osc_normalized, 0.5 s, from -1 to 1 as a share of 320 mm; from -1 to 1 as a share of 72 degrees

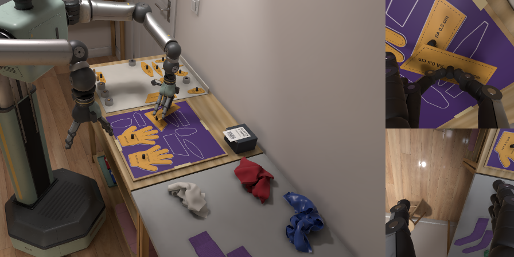R 491 -301 339, -1 0 -100, 50 87 0, 126, tips 0 -75 145, 23 74 147, 0 74 147, -23 74 147. L 550 302 83, -1 -5 -100, 13 99 -5, 8, tips 0 14 145, 23 -87 141, 0 -12 146, -23 -78 145. Base. Camera 1064 -1123 1197, -19 75 -63, 94 32 10

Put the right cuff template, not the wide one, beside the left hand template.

[0.000, -0.002, -0.001, 0.000, 0.000, 0.000, -1.00, 0.000, 0.000, 0.000, 0.000, 0.000, 0.000, 0.000, 0.000, 0.000, 0.000, 0.000, 0.000, 0.197, -0.290, 0.000, 0.006, 0.003, 0.566, 1.00, 0.000, 0.000, 0.000, 0.000, 0.000, 0.000, 0.000, 0.000, 0.000, 0.000, 0.000, 0.000, 0.000, 0.000, 0.000]
